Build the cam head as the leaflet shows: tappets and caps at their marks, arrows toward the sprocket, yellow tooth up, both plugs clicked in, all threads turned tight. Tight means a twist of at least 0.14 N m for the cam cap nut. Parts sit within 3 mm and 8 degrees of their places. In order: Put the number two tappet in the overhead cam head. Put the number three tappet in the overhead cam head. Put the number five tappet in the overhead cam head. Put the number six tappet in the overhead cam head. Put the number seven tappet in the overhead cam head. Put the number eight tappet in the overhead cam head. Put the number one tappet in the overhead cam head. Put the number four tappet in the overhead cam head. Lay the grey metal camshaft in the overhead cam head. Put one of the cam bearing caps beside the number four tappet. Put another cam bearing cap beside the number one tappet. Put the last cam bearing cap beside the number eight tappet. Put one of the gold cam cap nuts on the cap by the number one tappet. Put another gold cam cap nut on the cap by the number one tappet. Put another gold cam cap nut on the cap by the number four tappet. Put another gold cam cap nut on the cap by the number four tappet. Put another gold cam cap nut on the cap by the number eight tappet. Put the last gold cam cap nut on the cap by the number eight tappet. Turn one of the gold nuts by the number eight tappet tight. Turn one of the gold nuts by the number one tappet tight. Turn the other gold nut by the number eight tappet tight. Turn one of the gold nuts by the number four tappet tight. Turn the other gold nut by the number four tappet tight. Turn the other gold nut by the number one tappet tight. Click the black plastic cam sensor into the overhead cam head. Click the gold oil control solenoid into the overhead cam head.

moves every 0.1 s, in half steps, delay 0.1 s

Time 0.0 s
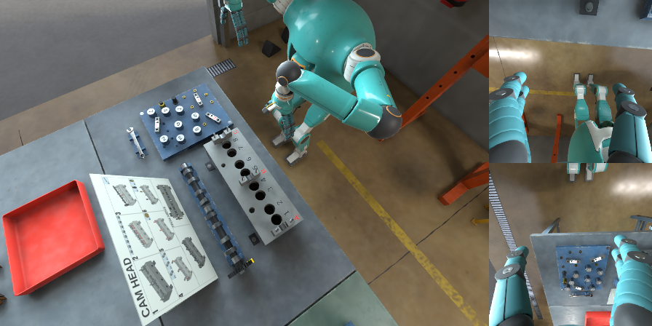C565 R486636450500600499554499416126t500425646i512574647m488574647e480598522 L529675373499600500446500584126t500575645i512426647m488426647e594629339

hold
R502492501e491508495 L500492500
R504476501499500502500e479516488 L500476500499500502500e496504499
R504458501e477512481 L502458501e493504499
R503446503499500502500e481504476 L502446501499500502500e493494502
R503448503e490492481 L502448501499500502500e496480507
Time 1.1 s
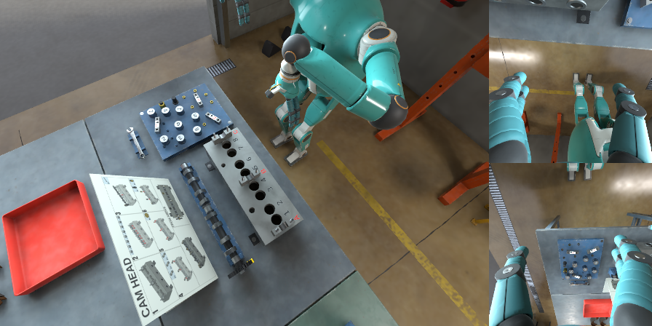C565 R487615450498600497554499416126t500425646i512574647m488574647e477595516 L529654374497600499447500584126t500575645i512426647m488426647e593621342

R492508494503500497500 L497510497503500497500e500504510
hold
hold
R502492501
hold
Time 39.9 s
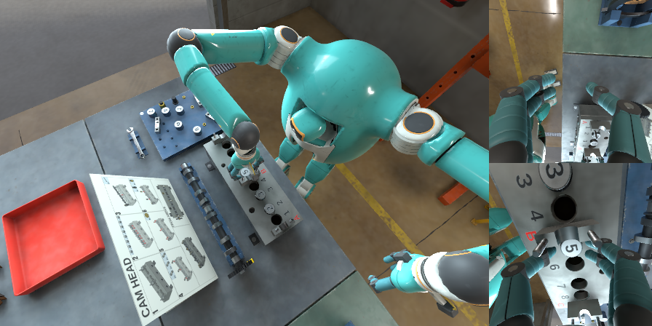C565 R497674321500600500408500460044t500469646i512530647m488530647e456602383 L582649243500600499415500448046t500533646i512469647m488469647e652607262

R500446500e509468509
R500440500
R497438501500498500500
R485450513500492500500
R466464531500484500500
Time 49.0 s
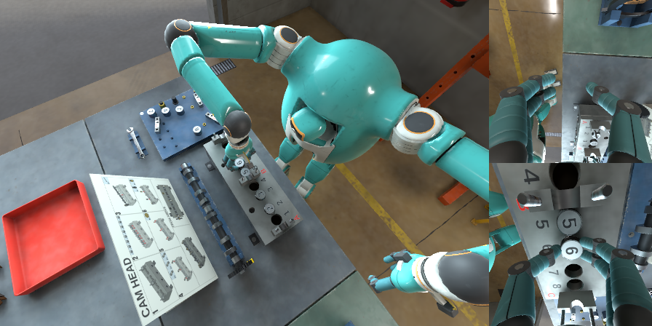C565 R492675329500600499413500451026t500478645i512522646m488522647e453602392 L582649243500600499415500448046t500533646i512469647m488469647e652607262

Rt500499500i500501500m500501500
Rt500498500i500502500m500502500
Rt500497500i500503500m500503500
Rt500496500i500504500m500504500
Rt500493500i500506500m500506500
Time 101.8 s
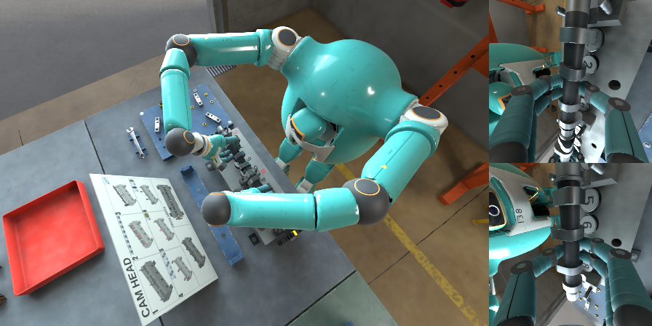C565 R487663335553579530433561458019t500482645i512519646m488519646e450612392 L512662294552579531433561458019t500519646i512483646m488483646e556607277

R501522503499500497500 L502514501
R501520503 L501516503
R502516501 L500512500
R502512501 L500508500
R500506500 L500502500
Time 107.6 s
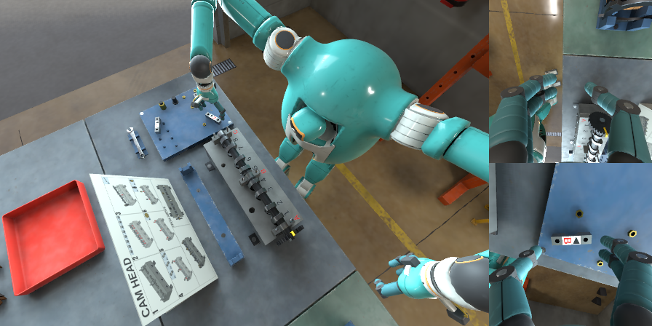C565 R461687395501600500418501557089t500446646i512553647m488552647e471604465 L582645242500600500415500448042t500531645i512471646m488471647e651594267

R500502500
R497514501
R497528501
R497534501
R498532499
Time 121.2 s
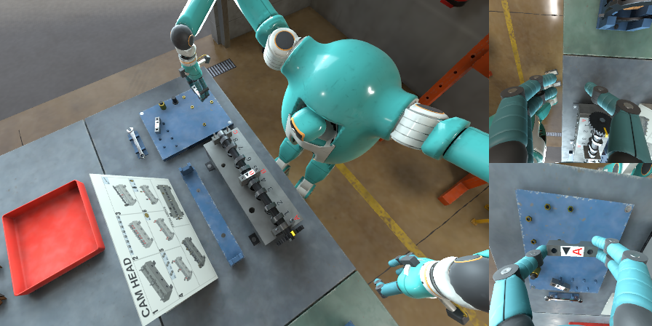C565 R448671409499600499567500426069t500457646i512540647m488546647e484600474 L582645242500600500415500448042t500531645i512471646m488471647e651594267

R549454417500472500500t500504499m500490499
R548460412500474500500t500506499i500499499m500489499
R549464410499474497500
R551468411499474497500t500506500i500499500m500493500
R552472409500474500500t500504500i500501501m500494500
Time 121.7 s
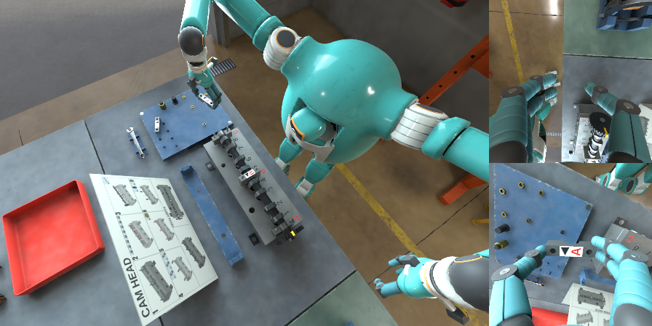C565 R462659386500600499584500446069t500456645i512539646m488544647e468601461 L582645242500600500415500448042t500531645i512471646m488471647e651594267

R553476407500472500500t500503500i500502501e445494398
R551478407498472499500i500502500m500495500e454488394
R551480407498474499500t500504500i500500499m500493500e462490389
R552484409500474500500t500505500i500496500m500492500e471492384
R553484407500474500500t500507500i500495500m500490500
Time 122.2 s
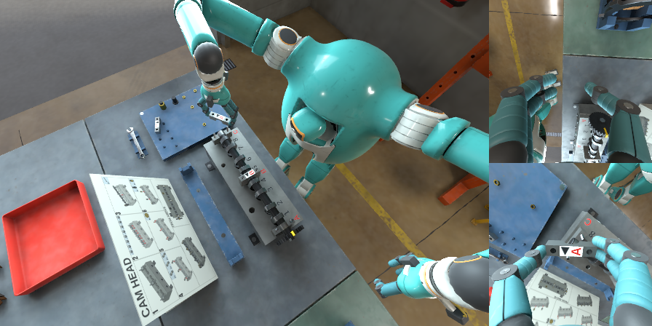C565 R475652363500600499594500467070t500456645i512541647m488544647e454600432 L582645242500600500415500448042t500531645i512471646m488471647e651594267

R554486406498474499500
R554492406498474499500t500506500i500499500m500493500
R553492407497474501500t500504500i500502500e513492388
R553492407497474501500t500503500i500503500m500494500e523492392
R555494406500474500500t500502500m500495500e529496392
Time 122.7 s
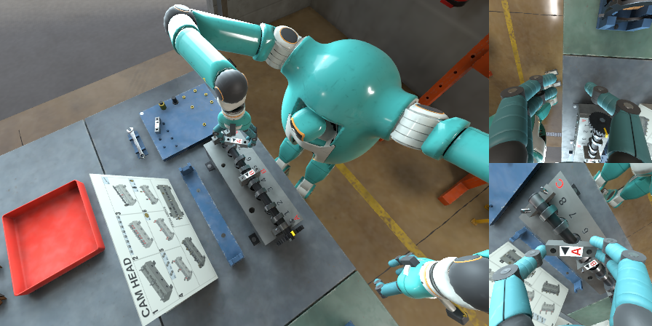C565 R491649335500600500600500493068t500456646i512537647m488544647e453598399 L582645242500600500415500448042t500531645i512471646m488471647e651594267

R554498406500474500500e536500396
R554498406498472499500t500505500i500499500m500492499e542502403
R553498407497472501500t500507499i500497500m500491499e550502408
R553502407497474501500t500508499m500490499e556506411
R553504407497474501500t500507499m500492499e562506416
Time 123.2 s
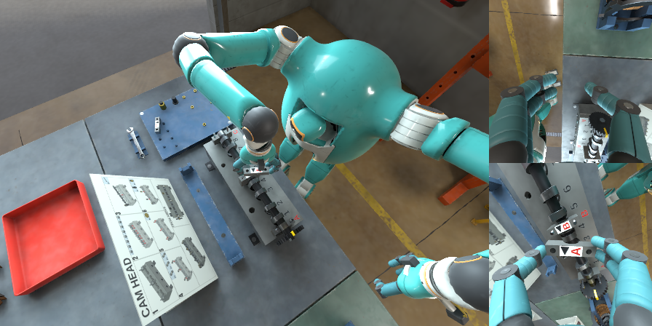C565 R506648309500600500598500519069t500456646i512538647m488544647e464598370 L582645242500600500415500448042t500531645i512471646m488471647e651594267

R554510406500474500500t500505500i500501500m500493500e569508419
R554510406498474499500t500503500i500502500m500494500
R552514409497474501500t500502500
R545520419497476501500i500502500m500495500
R536524435497480501500t500502500i500502500
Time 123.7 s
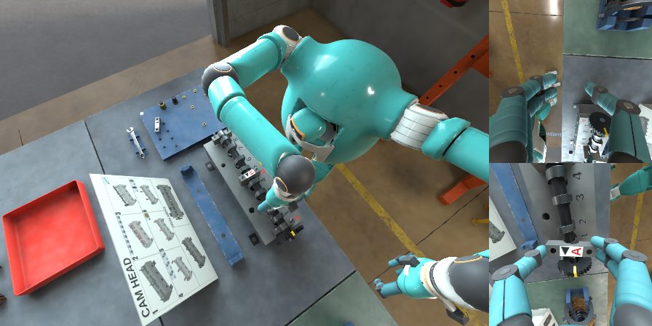C565 R521650283500600500590500543069t500456645i512538647m488544647e484601348 L582645242500600500415500448042t500531645i512471646m488471647e651594267

R520524461497488501500t500503500i500501500m500493500
R507520484498494499500t500505500i500499500
Rt500506500i500497500m500492500
Rm500492499
hold
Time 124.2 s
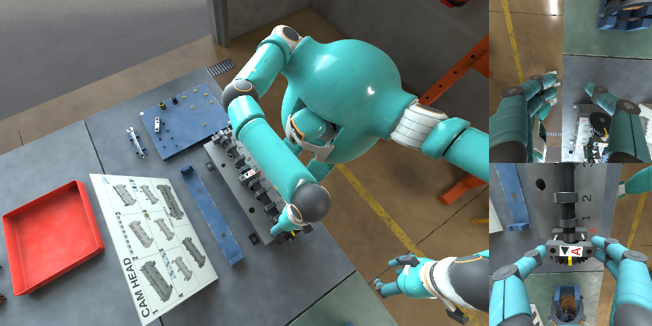C565 R527656274500600500585500552069t500456646i512539647m488544647e494606341 L582645242500600500415500448042t500531645i512471646m488471647e651594267

R500500500t500505500i500500499m500493500
R500502500500498500500t500503500i500502500m500495500
R496506500504490502500
R493512501508482501500t500502500m500495500
R496514500506486501500t500504500i500499500m500493500
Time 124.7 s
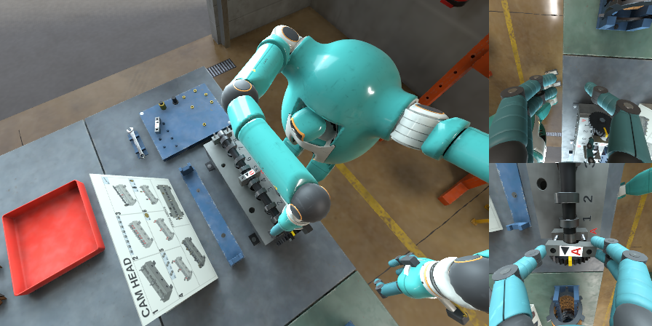C565 R526656274500600500583500555069t500455646i512539647m488544647e494606341 L582645242500600500415500448042t500531645i512471646m488471647e651594267

R500514500t500505500
R499516502t500506499i500498499m500492499
R499522502
R500524500i500499500m500493499e498506499
R501524498t500504500i500501501m500494500
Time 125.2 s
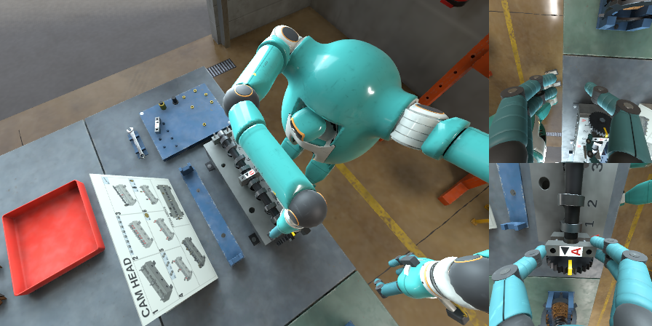C565 R526661274499600503580499560068t500456645i512537646m488544647e494609340 L582645242500600500415500448042t500531645i512471646m488471647e651594267

R500518500t500503500i500502501m500495500
R500516500t500502500i500502500
Ri500502500m500495500
Ri500501500
Rt500503500i500499500m500494500
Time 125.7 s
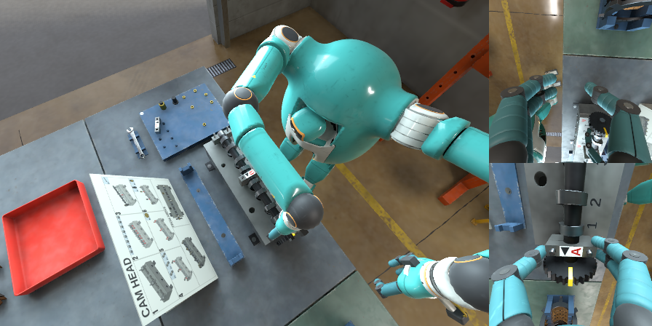C565 R526666274499600503580499560070t500455645i512539646m488545647e494611340 L582645242500600500415500448042t500531645i512471646m488471647e651594267

Rt500505500i500498500m500493500
Rt500504500m500495500
Rt500501500i500500499m500498500
Rt500499500i500502500m500501500
Rt500497500i500504500m500502500
Rt500496500i500505500m500504500
Rt500495500i500505500m500505500
Ri500508500
Rt500498500m500501500
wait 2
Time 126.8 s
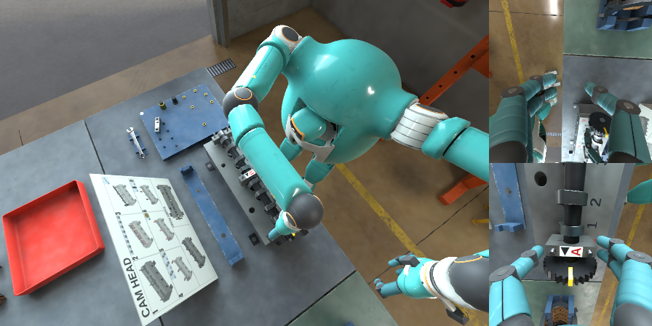C565 R526666274499600503580499560082t500449645i512548647m488550647e494611340 L582645242500600500415500448042t500531645i512471646m488471647e651594267

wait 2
R500498500
R500484500
R499468502500502500500
R493452506500508500500
R485442513500514500500
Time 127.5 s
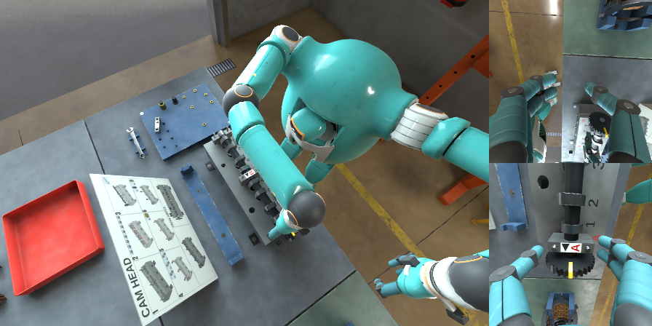C565 R525661274499600503581499559083t500449645i512549647m488549647e494609340 L582645242500600500415500448042t500531645i512471646m488471647e651594267

R466448531500522500500
R447462550502528501500e441468544
R430478563502532501500
R422488570500534500500
R421498572500536500500
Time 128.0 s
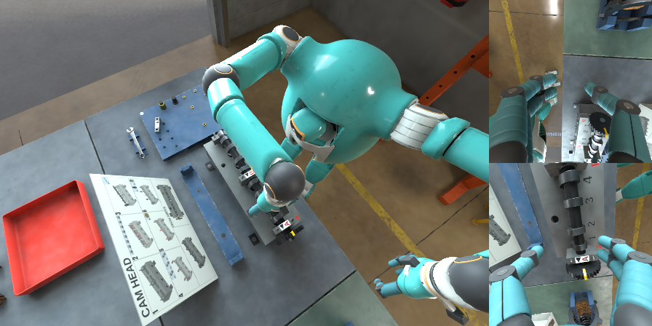C565 R512650286499600503593499537083t500449645i512549647m488549647e482601349 L582645242500600500415500448042t500531645i512471646m488471647e651594267

R421504572502536501500
R421508572502534501500e437498577
R420512571500534500500e441500581
R421514572500536500500e447504584
R422516570503536499500e456506583
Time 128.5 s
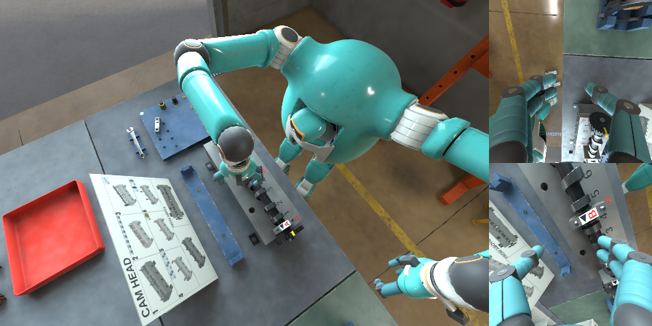C565 R490652306500600502600500505083t500449645i512549647m488549647e462601371 L582645242500600500415500448042t500531645i512471646m488471647e651594267

R422518570503536499500e462506584
R422520570500534500500
R421524572500534500500
R422520570502536501500
R422522570502536501500
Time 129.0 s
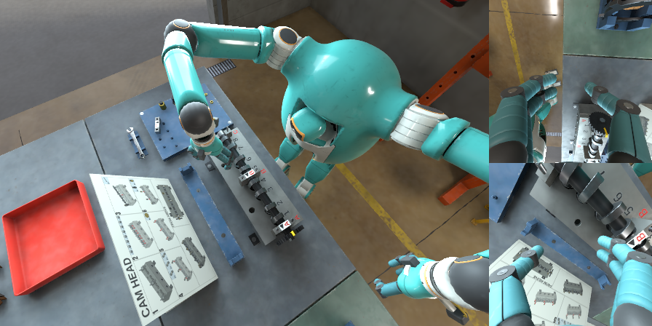C565 R468657326502600502596499471083t500449645i512549647m488549647e452604395 L582645242500600500415500448042t500531645i512471646m488471647e651594267

R423524568499536502500e492506582
R425526569499534502500e497502580
R425526569500534500500
R422530570502536501500
R423526568499536502500
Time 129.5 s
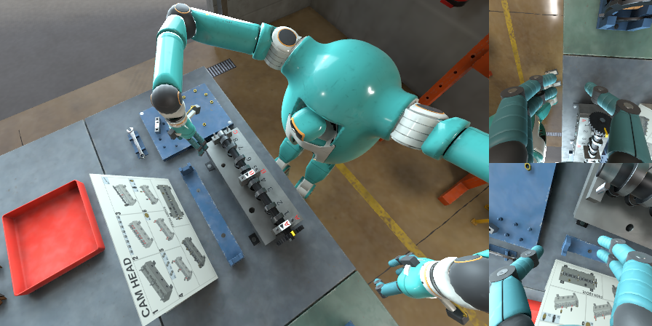C565 R447664345502600502580500440083t500449645i512549647m488549647e449606417 L582645242500600500415500448042t500531645i512471646m488471647e651594267

R425528569499534502500
R425530569500536500500
R423532568500536500500
R423532568501536503500e510502537
R425534569501534503500
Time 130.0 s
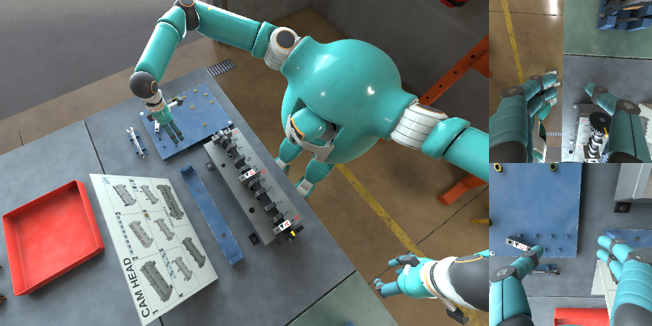C565 R425673364502600501555499417083t500449645i512549647m488549647e451610432 L582645242500600500415500448042t500531645i512471646m488471647e651594267

R427534566499534502500
R428538566499536502500
R429538565499534502500
R441536552499528502500
R456532539499522502500
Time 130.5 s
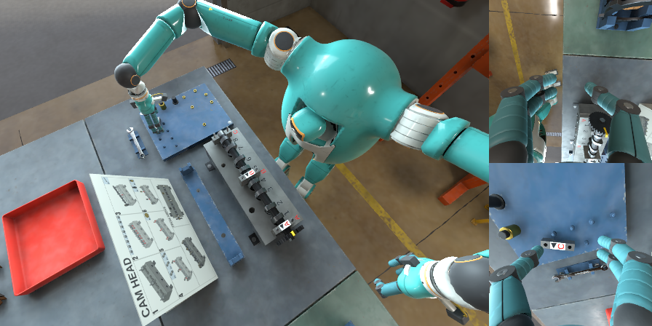C565 R405683382501600500526499403083t500449645i512549647m488549647e452612438 L582645242500600500415500448042t500531645i512471646m488471647e651594267

R474522523499514502500
R489514510502508501500
hold
hold
hold
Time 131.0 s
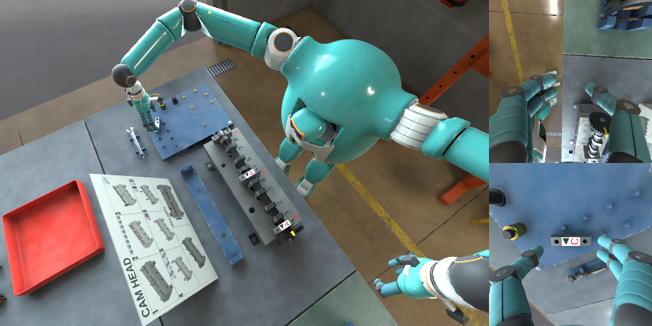C565 R400687386501600500516500401083t500449645i512549647m488549647e452615438 L582645242500600500415500448042t500531645i512471646m488471647e651594267

R503512499
R503524499
R503530499
R500530500
R500526500
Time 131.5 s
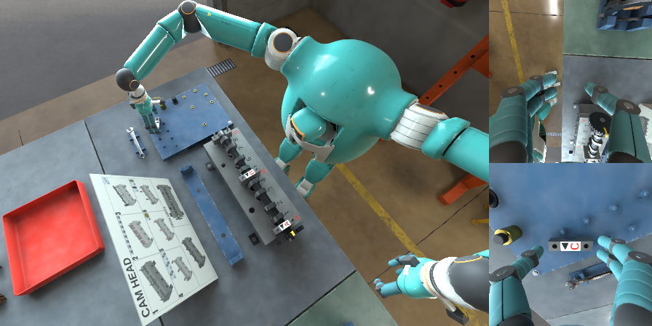C565 R401692386501600500516500401083t500449645i512549647m488549647e452616438 L582645242500600500415500448042t500531645i512471646m488471647e651594267

R502518501e499500497
R501510498e501496498
R500502500
hold
hold
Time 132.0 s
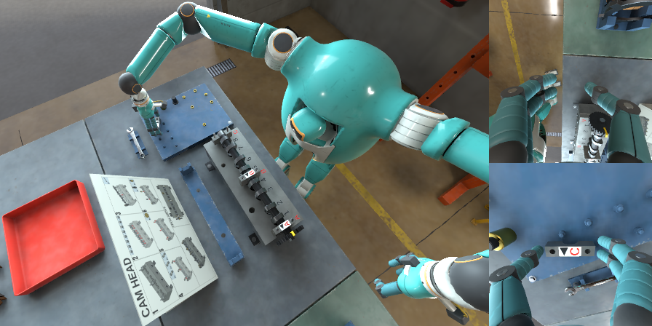C565 R401696386501600500516500401083t500449645i512549647m488549647e451617437 L582645242500600500415500448042t500531645i512471646m488471647e651595267

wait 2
Rt500507500i500495500m500495500
hold
Ri500495500m500495500
Rt500502500i500496500m500496500
Rt500503500i500496500m500495500
Rt500516499i500487499m500486499
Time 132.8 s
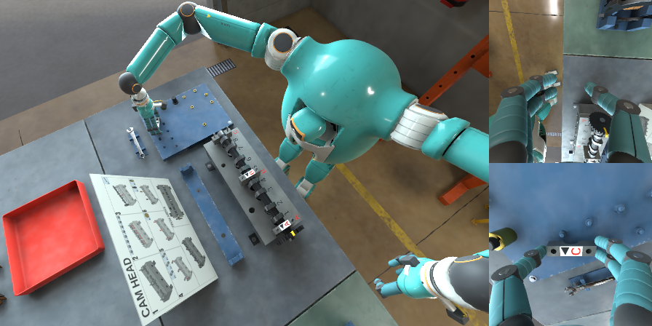C565 R401696386501600500516500401073t500455645i512544647m488545647e451617437 L582645242500600500415500448042t500531645i512471646m488471647e651595267

Rt500528495i500479497m500477497
Rt500523496i500486498m500479497
R501492498498498499500t500520496i500494499
R501476498498496499500t500512498i500507502m500480499
R513458495500486500500t500508499i500511502m500483499
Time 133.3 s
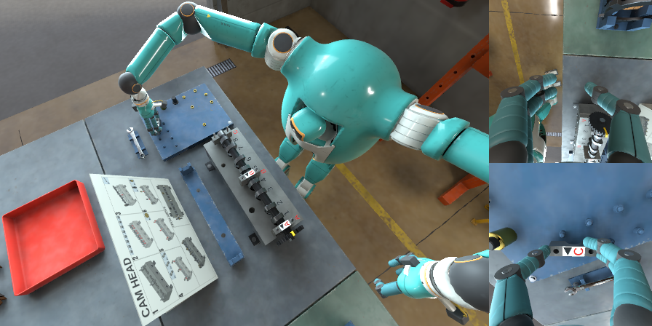C565 R401695386501600499517499401059t500461645i512527645m488548646e451616437 L582645242500600500415500448042t500531645i512471646m488471647e651595267

R534446487500466500500t500505500i500511502m500485500
R556440477500448500500t500503500i500506501m500487500
R575440470500438500500t500502500i500502500m500488500
R583442467498434499500t500502500m500490500
R585446466499432497500i500501500
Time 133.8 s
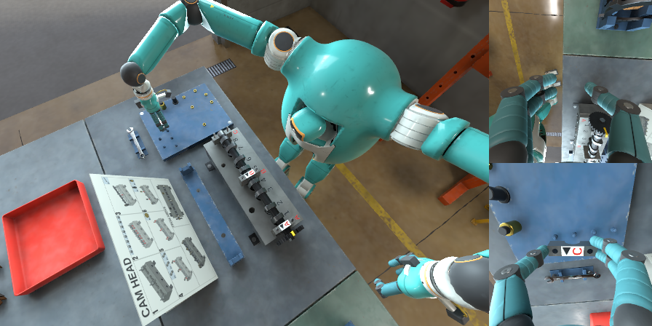C565 R413681381500600500551499414067t500458646i512537647m488546647e454611443 L582645242500600500415500448042t500531645i512471646m488471647e651594267

R588448465501432498500t500503500i500502500m500492500
R589450463501434498500t500503500
R589452463499434497500e500480496
R591454464499434497500i500499500
R592454462498434499500t500505499i500497499m500491499
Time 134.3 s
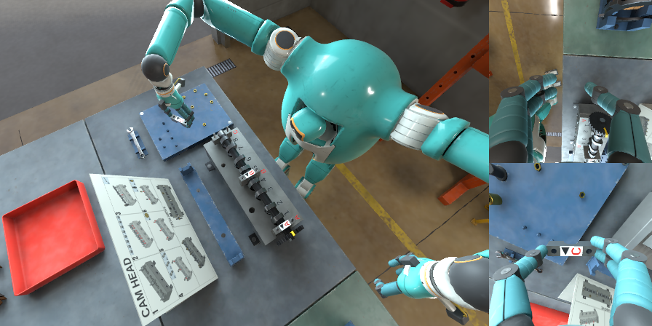C565 R437667372501600500592499462069t500456646i512538647m488545647e456606444 L582645242500600500415500448042t500531645i512471646m488471647e651594267

R592460462501432498500t500506499
R592460462500432500500i500498500
R594464461498434499500t500505500i500500501
R588472465499440497500i500501501m500493500
R572484471501450498500t500504500e490488454
